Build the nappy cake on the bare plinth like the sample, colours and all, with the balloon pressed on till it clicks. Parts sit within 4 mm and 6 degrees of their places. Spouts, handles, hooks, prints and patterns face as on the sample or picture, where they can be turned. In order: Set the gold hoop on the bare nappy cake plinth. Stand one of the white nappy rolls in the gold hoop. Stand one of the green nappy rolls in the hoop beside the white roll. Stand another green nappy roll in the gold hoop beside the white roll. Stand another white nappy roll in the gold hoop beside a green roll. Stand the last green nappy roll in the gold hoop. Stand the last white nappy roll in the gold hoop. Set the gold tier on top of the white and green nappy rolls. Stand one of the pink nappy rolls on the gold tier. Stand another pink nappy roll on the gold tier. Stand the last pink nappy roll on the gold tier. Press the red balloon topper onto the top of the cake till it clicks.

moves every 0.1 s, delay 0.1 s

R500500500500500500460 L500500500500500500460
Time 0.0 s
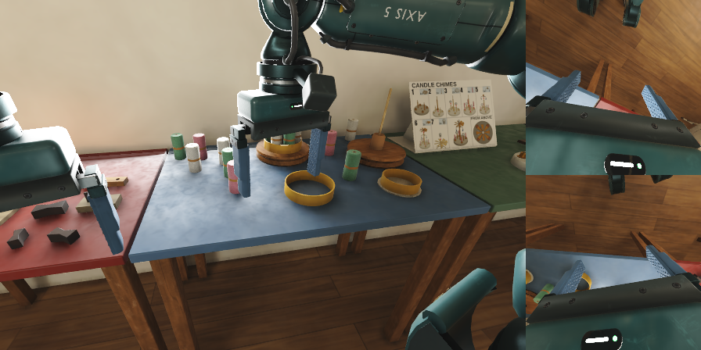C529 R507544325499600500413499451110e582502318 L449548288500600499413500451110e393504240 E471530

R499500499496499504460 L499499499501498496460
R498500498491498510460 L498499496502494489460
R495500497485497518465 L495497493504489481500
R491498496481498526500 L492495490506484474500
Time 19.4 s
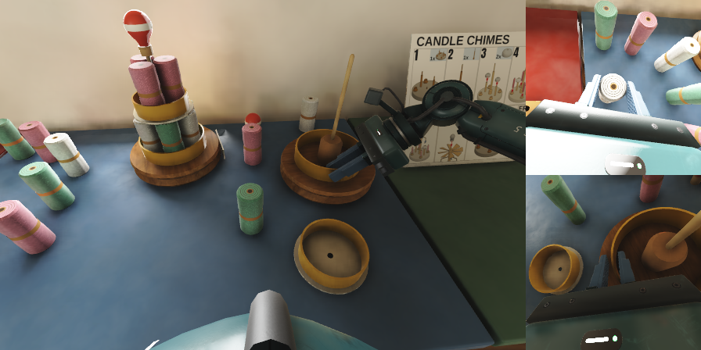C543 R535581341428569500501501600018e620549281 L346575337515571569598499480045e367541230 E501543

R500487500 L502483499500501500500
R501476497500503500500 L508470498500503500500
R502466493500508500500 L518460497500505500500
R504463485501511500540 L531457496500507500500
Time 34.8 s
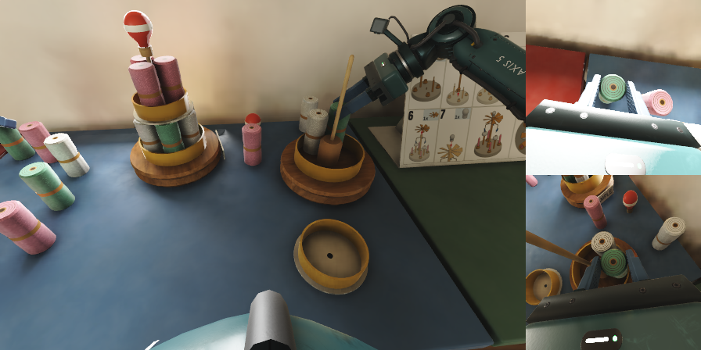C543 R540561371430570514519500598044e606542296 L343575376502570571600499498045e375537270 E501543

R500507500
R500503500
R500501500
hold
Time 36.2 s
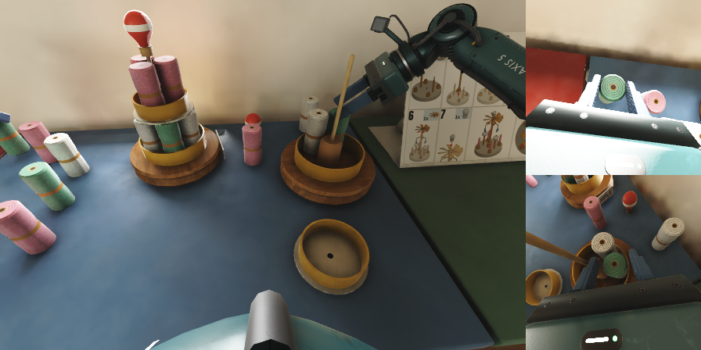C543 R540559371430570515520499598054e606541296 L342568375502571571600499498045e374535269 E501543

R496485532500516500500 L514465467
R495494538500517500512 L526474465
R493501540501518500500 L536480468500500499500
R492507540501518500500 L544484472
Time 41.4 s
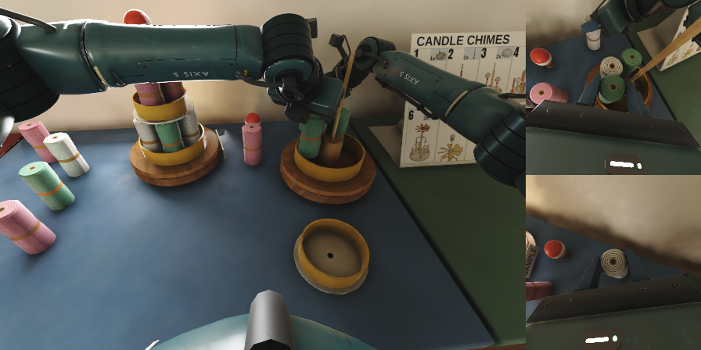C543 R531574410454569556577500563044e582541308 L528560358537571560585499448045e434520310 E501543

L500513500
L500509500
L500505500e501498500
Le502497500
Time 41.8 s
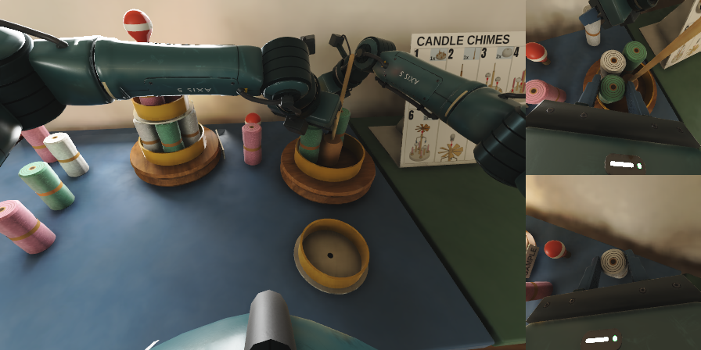C543 R531574410454570556577500563044e582541308 L528565358537571560585499448045e434522311 E501543

hold
hold
hold
L500501500500500500510
hold
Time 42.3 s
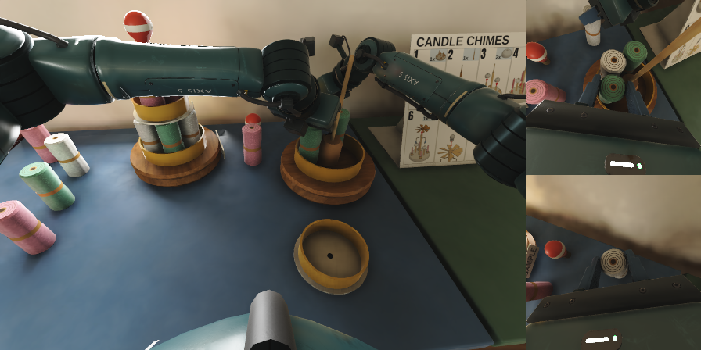C543 R531574410454569556577500563044e582541308 L528565358537571560585499448045e434522311 E501543

L500500500
hold
R500494499 L500494500
R500485499 L500486500
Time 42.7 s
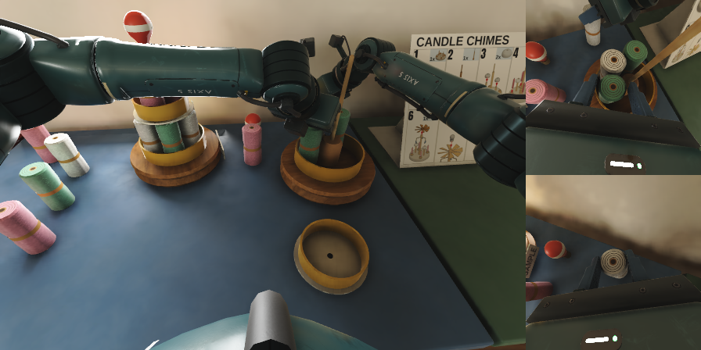C543 R531574410454569555577501563044e582541308 L528566358537571560585499448055e434522311 E501543

R501472496500499500500 L496480499
R502461491500498500500 L489479497
R505455485500497500500 L477481495
R509455480 L462485493
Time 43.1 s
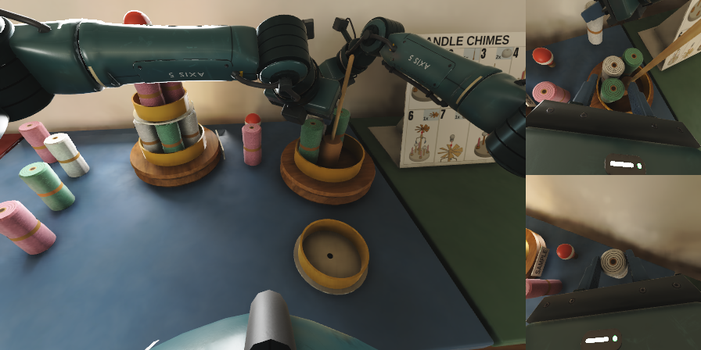C543 R531563408453569555577500564044e584536308 L526558358537571560585499448055e432519310 E501543

R512458476500498500500 L452489492
R516461472500497500500 L449493491e452496481
R519466470499497500500 L449497490e453499478
R522470467499497500500 L448499490
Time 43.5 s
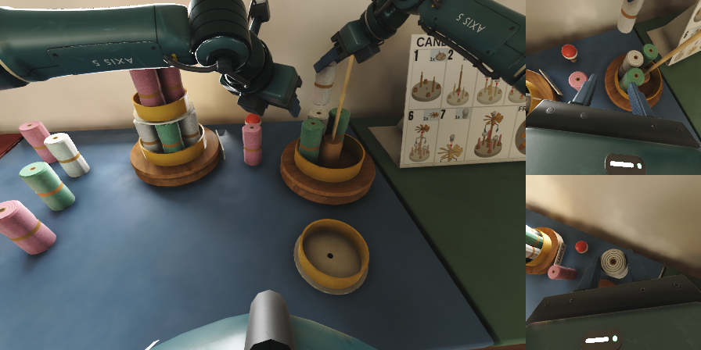C543 R536544397452569553574500567044e594528303 L507553354537571560585499448055e414517304 E501543

R522475464 L447500490
R521481460500498500500 L448501491
R516489456 L448503491500500501511
R510499455 L448503491
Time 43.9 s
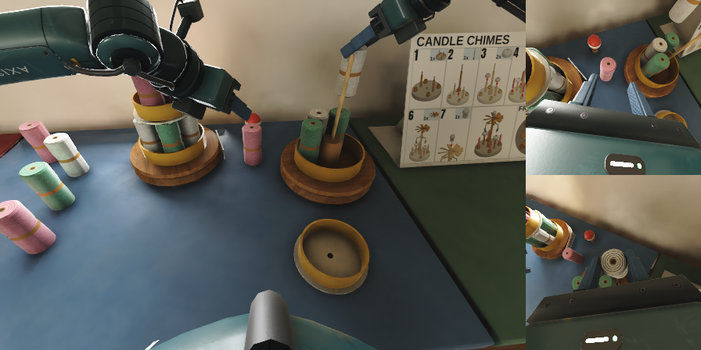C543 R547533379450570552572500570044e611526290 L482553349537570560585500448055e389522288 E501543

R503505460e525502474 L447504491e465511459
R498508470 L448504491
R497507480 L448505491
R498505489 L448507491
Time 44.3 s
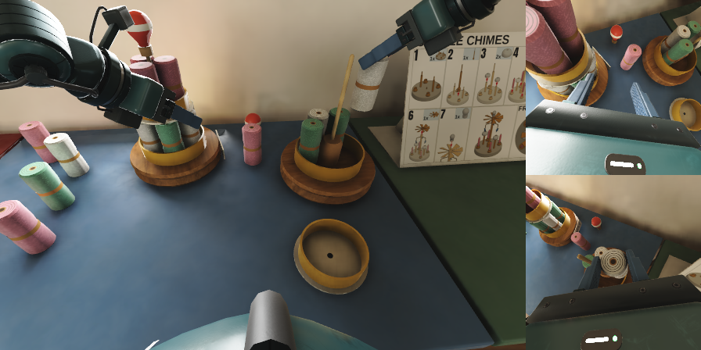C543 R548534365450570552572500570044e619526283 L462554345537570561585500448066e378526274 E501543

R499502495 L448507491499500500500
R499501498 L448507491
L448508491
L448508492
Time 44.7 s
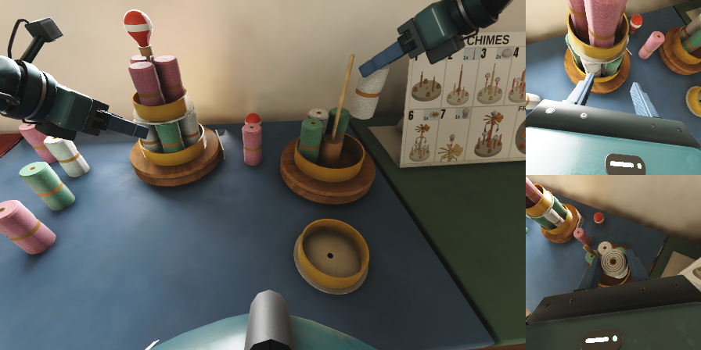C543 R548535362450570551571500570044e620527281 L440557341537571560585499448066e369533254 E501543

L448508492
L448509492
L449510492
L450511492
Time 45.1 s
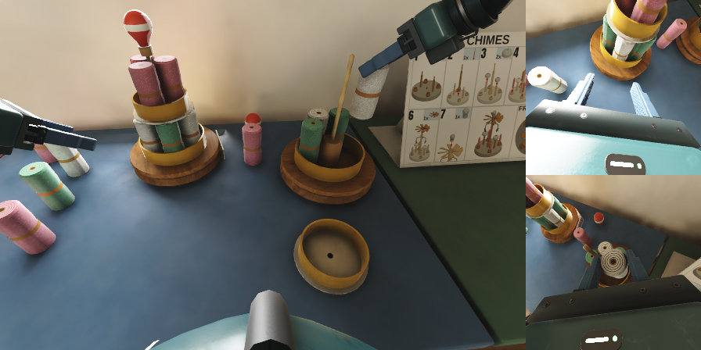C543 R548535362450570551571500570044e620527281 L417560338537570560585499448066e367538238 E501543

L456509493e501508481
L465507495
L477505497
L487503498
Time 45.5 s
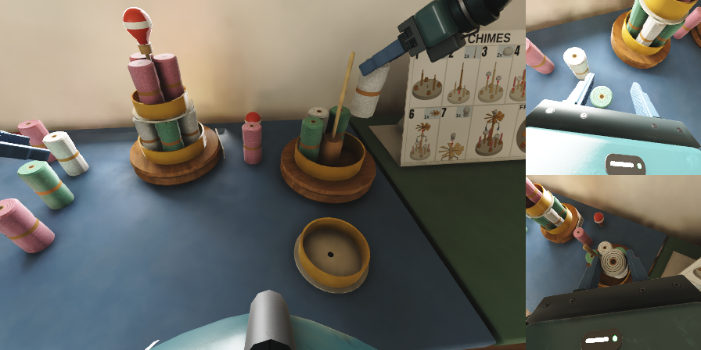C543 R548535362450570551571500570044e620527281 L399563335537570560585499448066e367540229 E501543

L493502499
hold
hold
hold
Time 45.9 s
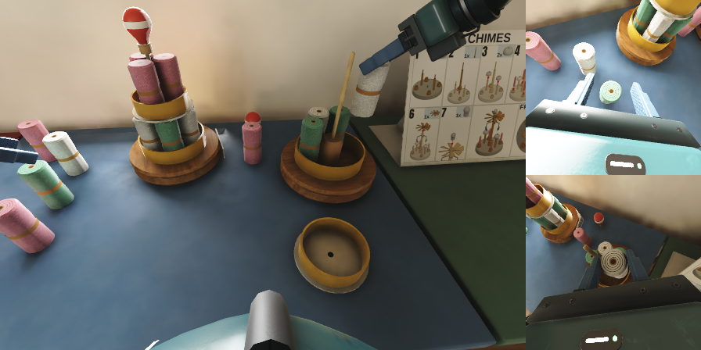C543 R548534362450570551571500570044e620527281 L395564334537571560585500448066e367540228 E501543

R500507501 L501509500
R500514501 L501518500
R500519501 L500521500
R500523500 L500518500500499500476
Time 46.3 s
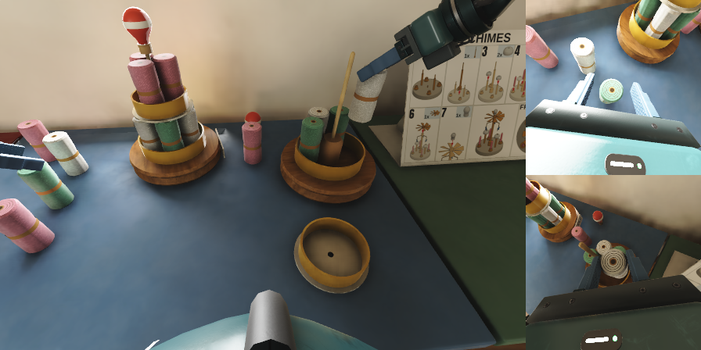C543 R548538362450570551571500570044e620528281 L395569334537571560585500448066e367540227 E501543

R500529499e506509494 L500513500
R500533499e506510494 L500508500500500500500e501502500
R500529500e505507494
R500523500e504507495 L499502500
